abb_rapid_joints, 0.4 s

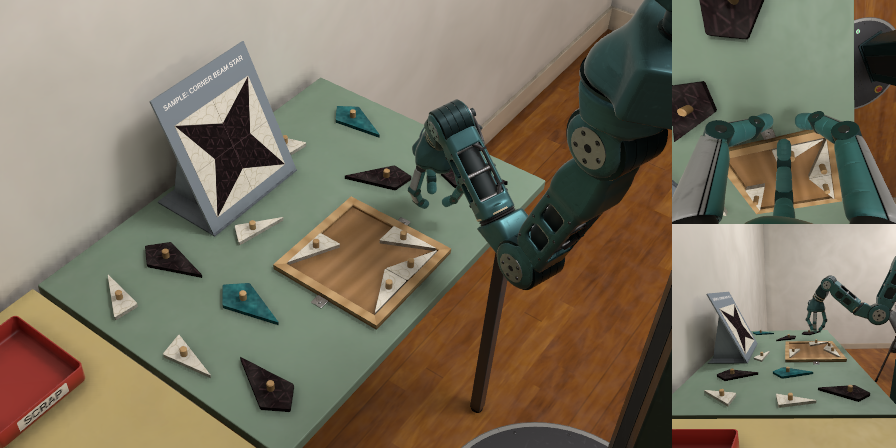R joints 37 11 118 -18 -93 -159, 366 -260 67, -1 1 -100, -41 91 1, 31, tips 0 -24 152, 21 12 153, -21 12 153. Torso joints 652. Base. Camera 134 1075 1290, 22 -68 -69, -95 -31 0
MoveAbsJ [37.3,11.3,118.3,-17.8,-93.4,-158.6], vmax, fine, tool0;
g_MoveTo 31.2;
Set_thumb [0.0,-23.8,152.5];
Set_index [20.8,12.0,152.7];
Set_middle [-20.7,11.9,152.8];
Set_torso [652.2];
Set_base [0.0,0.0,0.0];

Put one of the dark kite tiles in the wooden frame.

MoveAbsJ [46.9,19.9,104.3,-21.7,-89.5,-151.7], vmax, fine, tool0;
g_MoveTo 31.5;
Set_thumb [0.0,-23.8,152.8];
Set_index [21.3,12.3,152.9];
Set_middle [-20.9,12.1,152.5];
